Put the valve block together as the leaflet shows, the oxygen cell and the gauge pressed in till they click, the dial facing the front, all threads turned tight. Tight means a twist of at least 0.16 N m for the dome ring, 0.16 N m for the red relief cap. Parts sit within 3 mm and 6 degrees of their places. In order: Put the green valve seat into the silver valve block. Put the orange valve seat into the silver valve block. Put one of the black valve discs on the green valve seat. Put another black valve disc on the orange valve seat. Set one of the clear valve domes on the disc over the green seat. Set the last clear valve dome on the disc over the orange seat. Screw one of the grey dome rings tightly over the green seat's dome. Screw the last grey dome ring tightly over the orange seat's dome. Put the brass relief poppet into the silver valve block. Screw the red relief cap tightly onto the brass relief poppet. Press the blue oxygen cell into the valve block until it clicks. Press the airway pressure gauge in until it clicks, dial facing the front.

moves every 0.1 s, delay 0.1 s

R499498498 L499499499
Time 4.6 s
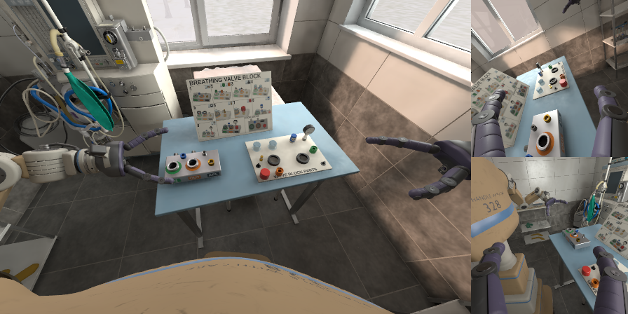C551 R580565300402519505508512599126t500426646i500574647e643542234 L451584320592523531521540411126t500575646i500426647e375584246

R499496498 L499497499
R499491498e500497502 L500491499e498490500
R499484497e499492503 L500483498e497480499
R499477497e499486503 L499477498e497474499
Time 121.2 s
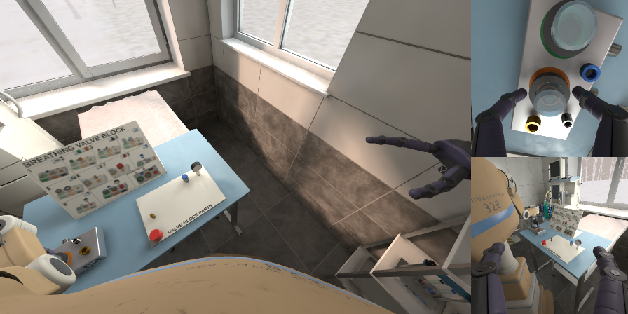C551 R580565300402519505508512599126t500426646i500574647e642550238 L343664263500600500411500545066t500542646i500459647e399603247

hold
hold
L500499499500500500500
Lt500495500i500505500
hold
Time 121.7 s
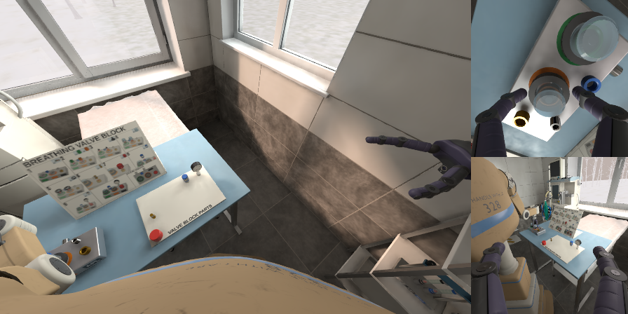C551 R580565300402519505507512599126t500426646i500574647e642550238 L343663263500600500406500534065t500541646i500460647e399603247

Lt500495500i500505500
Lt500495500i500505500
Lt500495500i500505500
Lt500498500i500503500
Lt500493499i500511498
Lt500488497i500519496
L500499499500504500500t500486497i500522495
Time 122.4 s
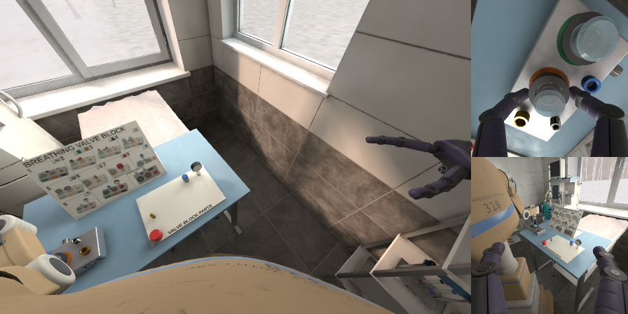C551 R580565300402519505508512599126t500426646i500574647e642550238 L343664263500600500406500535053t500535646i500465647e399603247

L500499500500523500500t500485497i500523495
L500499499500545500500
L500499499500555500500
L500500499500556500500
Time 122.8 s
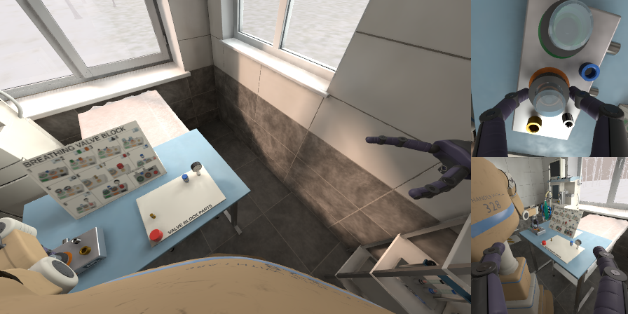C551 R580565300402519505507512599126t500426646i500574647e642550238 L343664263500600500437500578052t500534646i500465647e402604246

L500499499501557500500
L500499499501556500500
L500500499500557500500
L500499499500557500500
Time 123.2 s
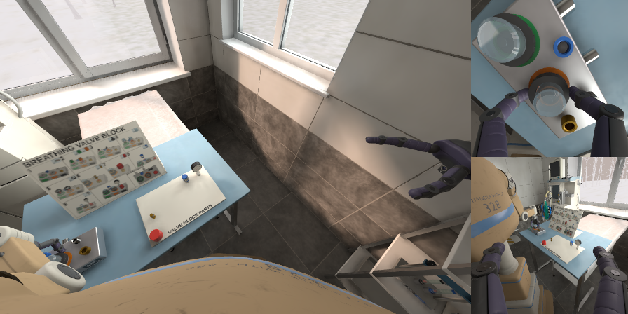C551 R580565300402519505507512599126t500426646i500574647e642550238 L343664263500600499517501599052t500534646i500465647e405606244

L500499499501556500500
L500500499501557500500
L500499499500556500500
L500499499500557500500
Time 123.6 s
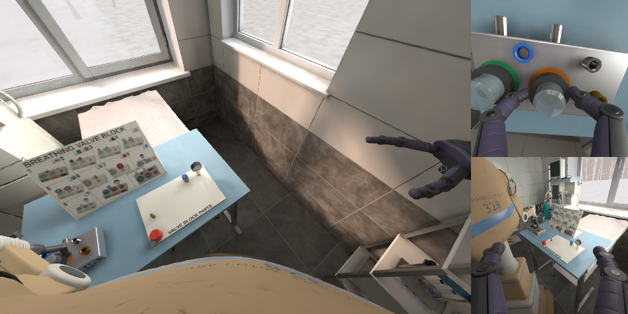C551 R580565300402519505507512599126t500426646i500574647e642550238 L343664263500600499584500554052t500534646i500465647e407606244

L499500499501557500500
L499499499501558500500
L500499499500556500500
L499500499500556500500
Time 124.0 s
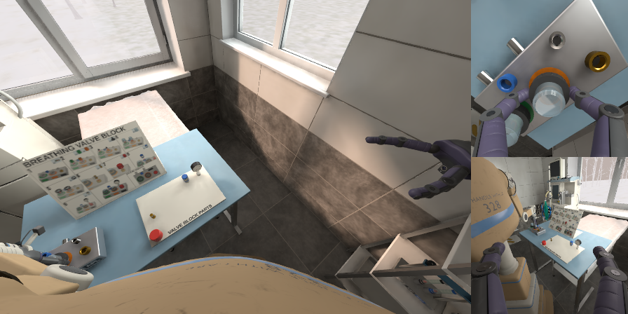C551 R580565300402519505507512599126t500426646i500574647e642550238 L343664263500600500597500474052t500534646i500465647e408607245

L499500499500557499500
L499499499500557499500
L499499499500558500500
L499499499501556500500
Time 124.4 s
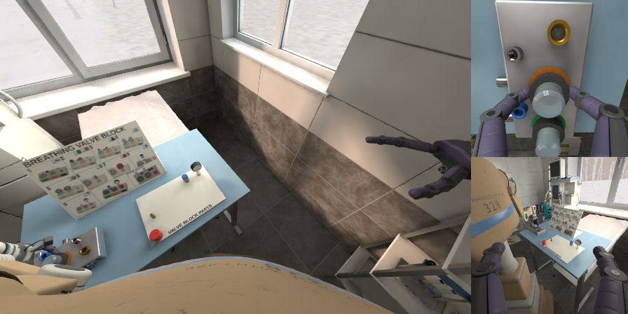C551 R580565300402519505508512599126t500426646i500574647e642550238 L343664263500600500546500411052t500534646i500466647e407606246

L499499499500557499500
L499499499500557500500
L500500499500558500500
L500499499500557500500e487494501
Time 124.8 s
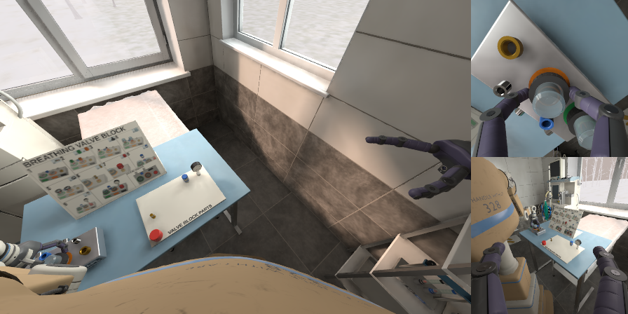C551 R580565300402519505508512599126t500426646i500574647e642550238 L343664263500600500464500407052t500534646i500466647e404605246

L499499499500557499500
L499500499500556499500
L500499499500557499500e493497500
L500499499500557500500e499500501
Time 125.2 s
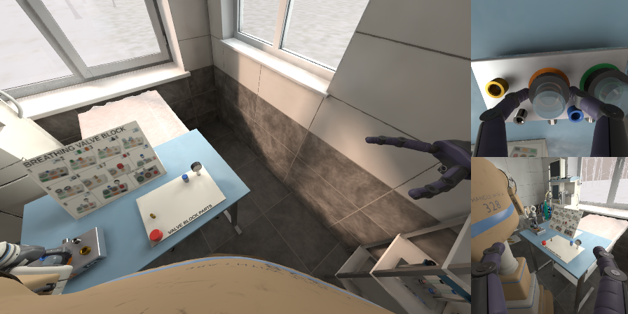C551 R580565300402519505508512599126t500426646i500574647e642550238 L343664263500600500407500464052t500534646i500466647e399603246

L500499499501557500500e500500500
L500499499500554500500e500500500
L500499499500534500500
L500499499500512500500
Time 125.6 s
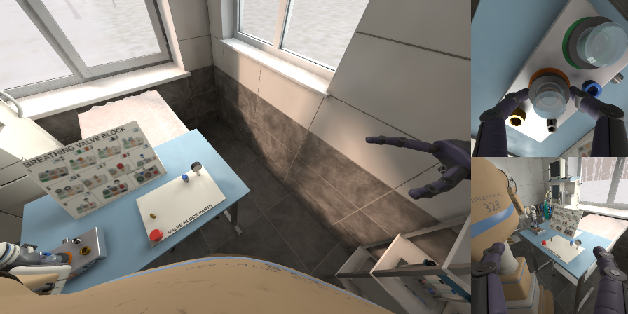C551 R580565300402519505508512599126t500426646i500574647e642550238 L343664263500600500406500533052t500534646i500466647e399603246

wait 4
L501499499
hold
hold
Lt500488498i500516497
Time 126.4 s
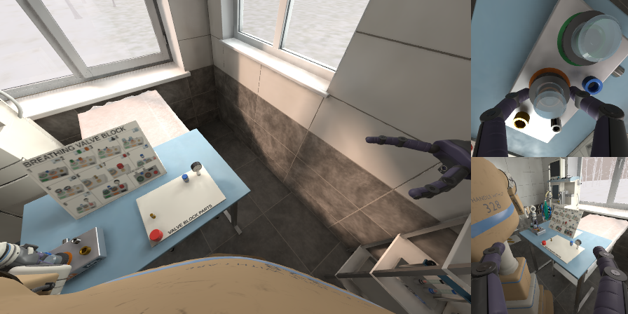C551 R580565300402519505508512599126t500426646i500574647e642550238 L343664263500600500406500535052t500535646i500466647e399603246

L501499499500499500500t500496499i500506499
Lt500501500i500499500
L500499499500495500500t500503500i500497500
L500499499500477500500t500504500i500495500
L500499499500457500500t500506500i500493500
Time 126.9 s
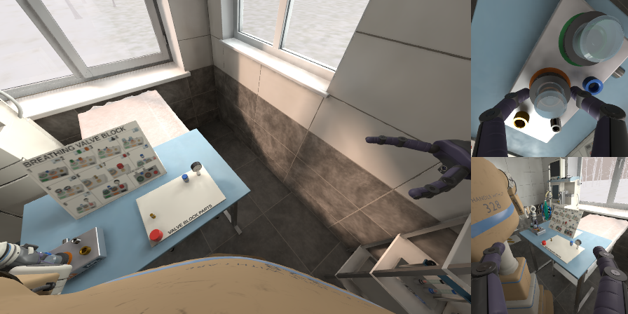C551 R580565300402519505508512599126t500426646i500574647e642550238 L343664263500600500404500528057t500538646i500464647e400603246

L500499499500446500500t500504500i500495500
L500499499500445500500i500498500
L500500499500444500500
L500499499500446500500
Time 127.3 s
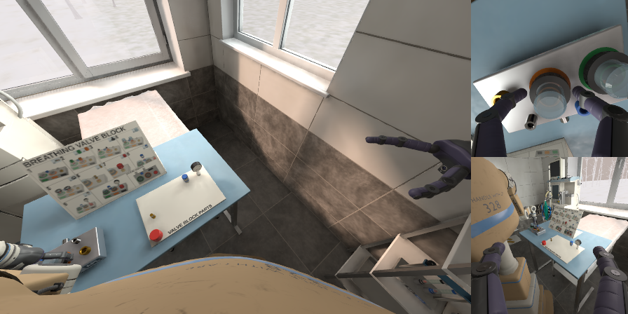C551 R580565300402519505508512599126t500426646i500574647e642550238 L343664263501600500412500453067t500542646i500459647e404605246

L500499499500445500500
L499499499500445501500
L500500499499445501500
L500499499500445500500
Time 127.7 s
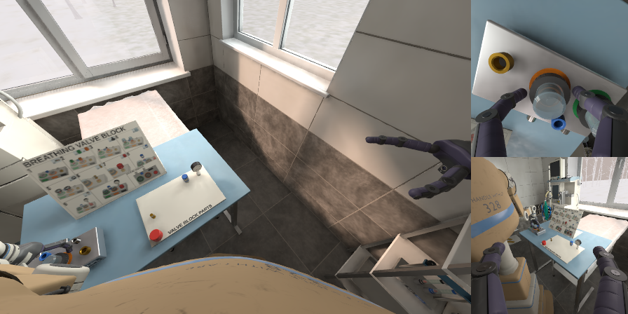C551 R580565300402519505508512599126t500426646i500574647e642550238 L343664263500600500474500403067t500542646i500459647e407606246

L500499499500445500500
L499499499500445500500
L499499499500445500500
L500499499500445500500
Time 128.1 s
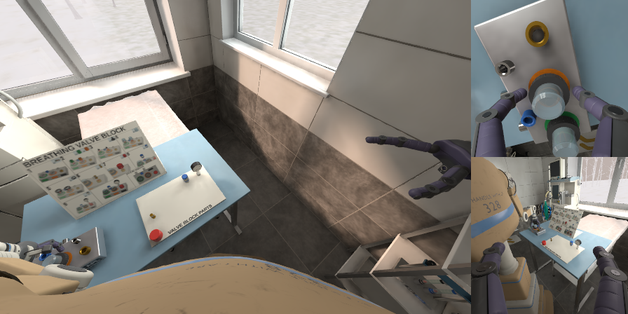C551 R580565300402519505508512599126t500426646i500574647e642550238 L343664263500600500553500415067t500542646i500459647e408607245

L500500499500445500500
L500500499500446500500
L499499499500445500500
L499499499499449500500
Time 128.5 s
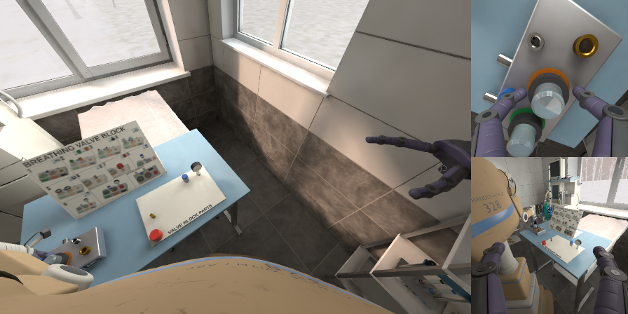C551 R580565300402519505508512599126t500426646i500574647e642550238 L343664263500600500598500479067t500542646i500459647e408606244

L500499499499467500500
L500499499500487500500
hold
hold
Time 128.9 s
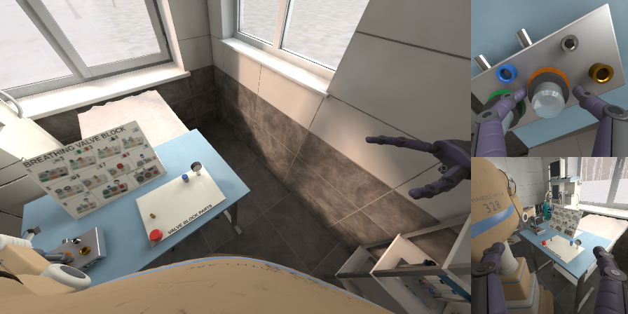C551 R580565300402519505508512599126t500426646i500574647e642550238 L343664263500600500598500519067t500542646i500459647e407606244

Lt500495500i500505500
hold
Lt500495500i500505500
Lt500495500i500505500
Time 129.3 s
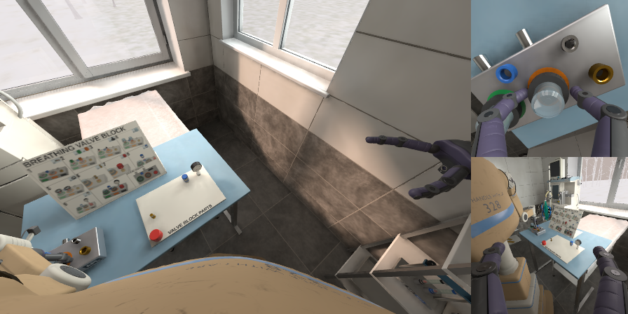C551 R580565300402519505508512599126t500426646i500574647e642550238 L343664263500600500598500519058t500537646i500463647e407606244

Lt500495500i500501500
Lt500495500
Lt500498499i500504499
Lt500495498i500511498
Lt500491498i500517497
Lt500490498i500518497
L500499499500512500500t500489498
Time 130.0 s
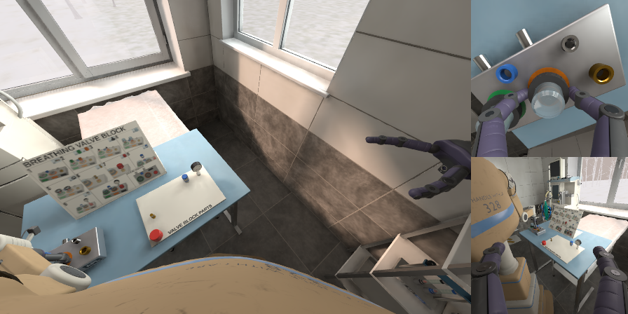C551 R580565300402519505508512599126t500426646i500574647e642550238 L343664263500600500598500519052t500534646i500465646e407606244

L500499499500534500500
L500499499500550500500
L500499499500556500500
L500499499501557500500
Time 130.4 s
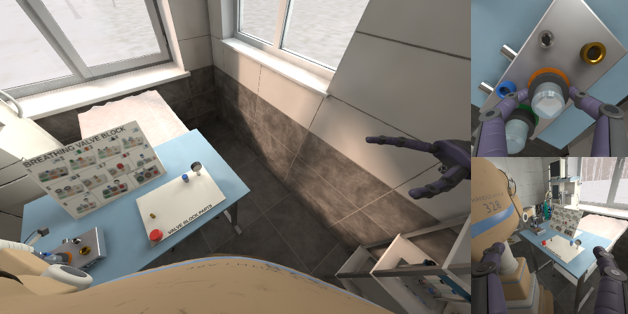C551 R580565300402519505508512599126t500426646i500574647e642550238 L343664263500600499590500457052t500533646i500465646e408607244

L500499500501556500500
L500499500500556500500
L500499500500556500500
L500499500500556499500
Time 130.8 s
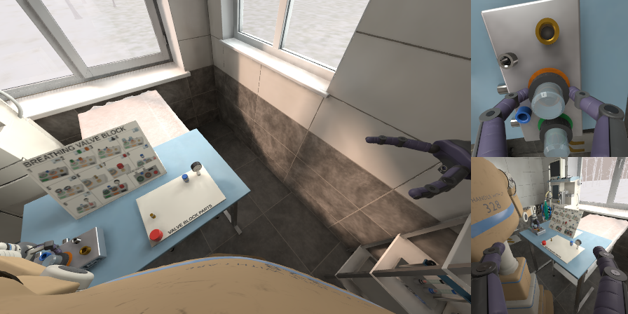C551 R580565300402519505508512599126t500426646i500574647e642550238 L343665263499600500529500404052t500534646i500465647e408607245

L500499500500555499500
L500499499500557500500
L501499499501556500500
L501499499500555499500
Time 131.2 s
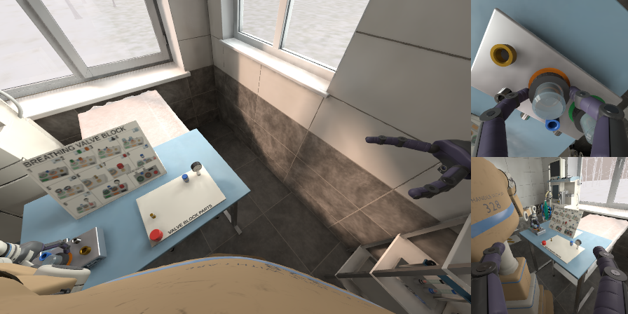C551 R580565300402519505508512599126t500426646i500574647e642550238 L343665263500600500450500413052t500534646i500466647e406606246

L501499499500555499500
L501499499500554500500
L501499499501548500500
L501499499500541499500
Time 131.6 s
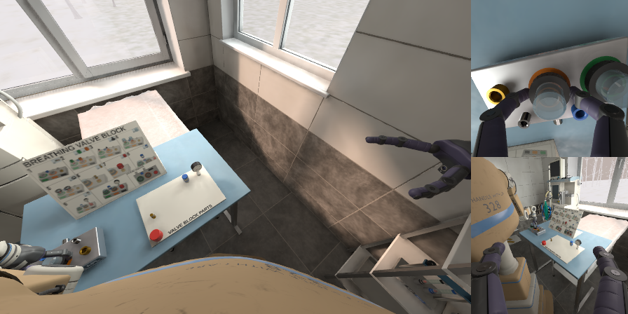C551 R580565300402519505508512599126t500426646i500574647e642550238 L343665263500600500404500472052t500535646i500466647e403605246

L500499499500534499500
L500499499500524500500
hold
hold
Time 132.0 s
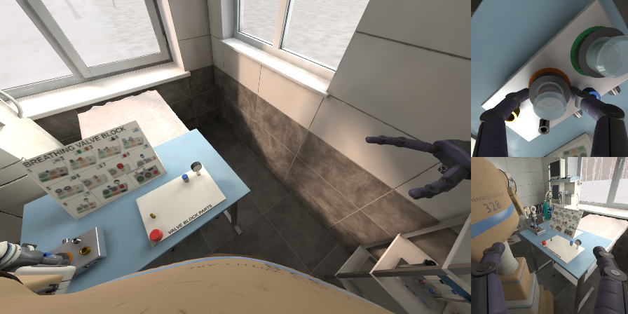C551 R580565300402519505508512599126t500426646i500574647e642550238 L343665263500600500400500508052t500535646i500466647e400603246

hold
L500499499500509500500t500484496i500520495
L500499499500516500500t500483496i500522494
L501499499500513499500
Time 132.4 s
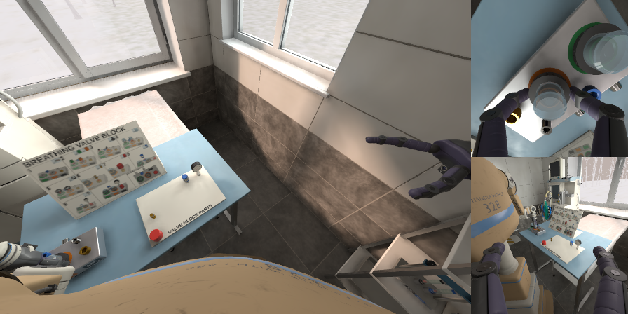C551 R580565300402519505508512599126t500426646i500574647e642550238 L343665263499600500402500519051t500534646i500466646e400603245

Lt500483496
hold
hold
L501499499501514500500t500481495i500525493e501500500
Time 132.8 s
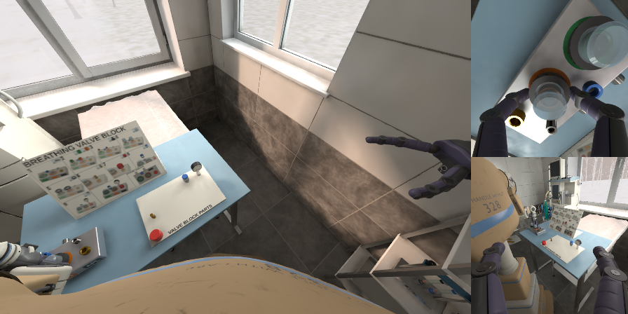C551 R580565300402519505508512599126t500426646i500574647e642550238 L343665263500600500403500523051t500534646i500466646e399603246

L501499499501526500500t500479495i500527492
L501498499500521500500i500528492e500500501
hold
L500499499500502500500
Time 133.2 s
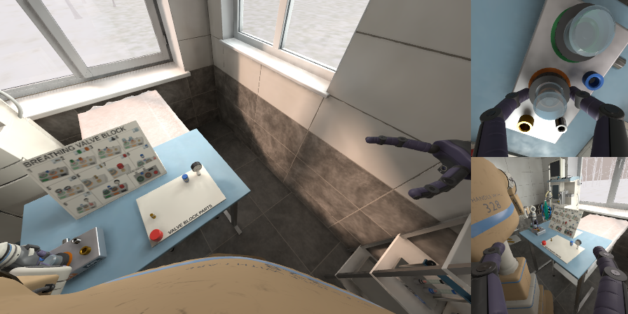C551 R580565300402519505508512599126t500426646i500574647e642550238 L343665263500600500412500547051t500534646i500466646e399603246

hold
L501498499
hold
hold
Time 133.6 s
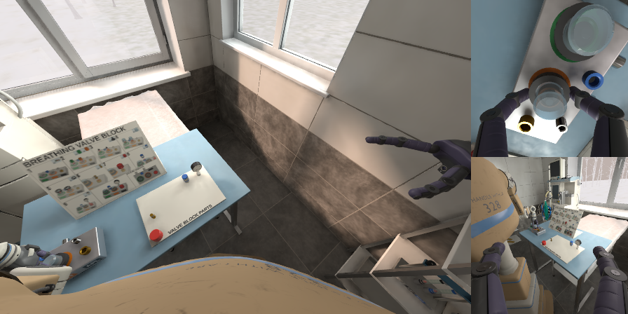C551 R580565300402519505508512599126t500426646i500574647e642550238 L343665263500600500412500547051t500534646i500466646e399603246

L501499499500521500500t500477493i500531490
L501499499500538500500t500475493i500533489e494497499
L500498499500530500500
L500498499500513500500i500534489
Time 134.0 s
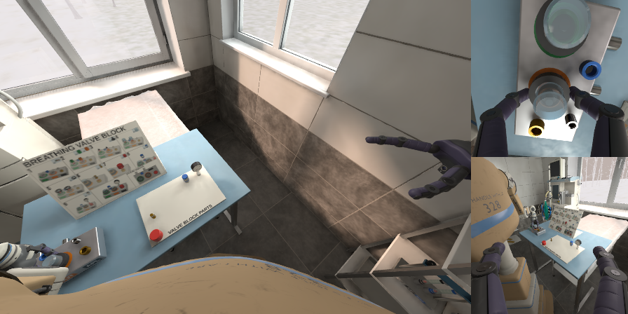C551 R580565300402519505508512599126t500426646i500574647e642550238 L343665263500600500432500574051t500534646i500466646e398602245

hold
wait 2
Lt500481495i500526492
L501498499500503500500t500493499i500509499
Lt500501500i500499500
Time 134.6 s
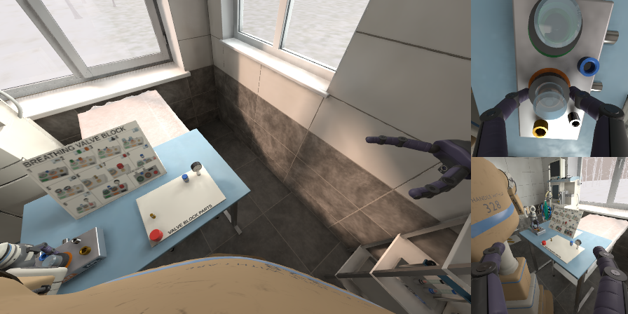C551 R580565300402519505508512599126t500426646i500574647e642550238 L343665263500600500434500575052t500534646i500466646e398602245

L501497499500501500500t500503500i500497500
L500494499500486500500t500504500i500495500
L500490499500468500500t500507500i500493500
L500485499500453500500i500495500
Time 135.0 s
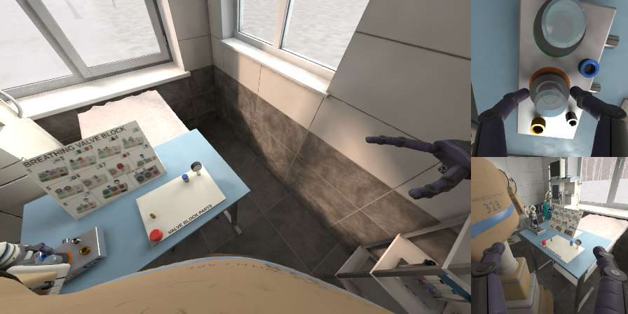C551 R580565300402519505508512599126t500426646i500574647e642550238 L343663263500600500419500559063t500540646i500461647e399603248

L500483499500446500500t500503500
L500482499500443500500
L500482499500443500500
L500485499500445500500
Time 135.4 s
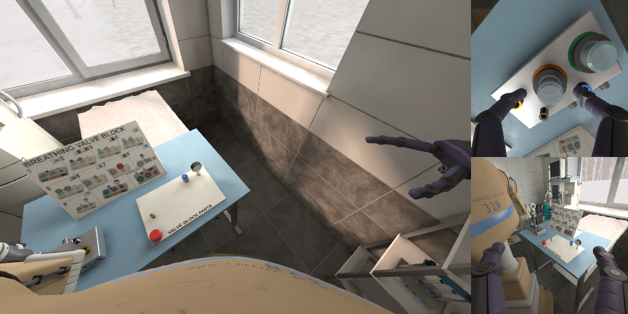C551 R580565300402519505508512599126t500426646i500574647e642550238 L343655263500600500402500480068t500543646i500458647e404604253

L500490499500452500500
L499495499500471500500
L499498499500489500500
L499499499
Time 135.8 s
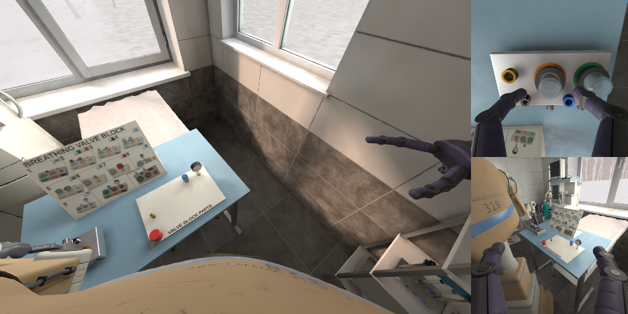C551 R580565300402519505507512599126t500426646i500574647e642550238 L343653263500600500421500439068t500543646i500458647e405604253

hold
L500499499500499500500t500494500i500506500
L500497499500489499500t500488500i500512500
L500494499500477499500t500488500i500512500
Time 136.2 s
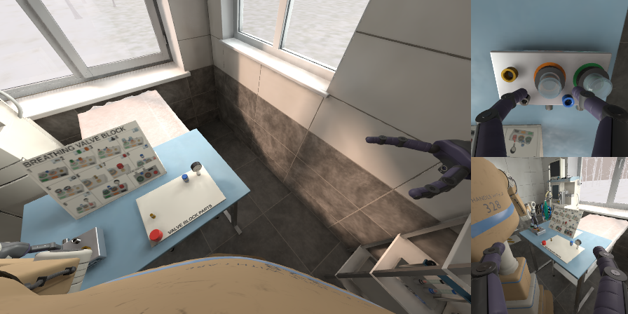C551 R580565300402519505508512599126t500426646i500574647e642550238 L343653263500600500425500434057t500537646i500463647e405604253

L500491500500463500500t500488500i500512500
L501489501500453501500t500492500i500508500
L502488503500447501500t500493499i500510498
L504488506501446501500t500496500i500504500
